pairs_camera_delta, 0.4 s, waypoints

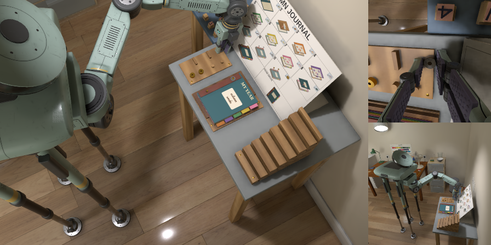R 145 -287 1612, -12 44 89, 88 -37 30, 21. Base. Camera 2198, -3 -37 -93

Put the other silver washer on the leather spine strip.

position x=+0 y=+1 z=+2 rotation rx=+0.0 ry=+0.1 rz=+0.0 grip=-5 | base forward=+0 left=+0 turn_left=+0.0
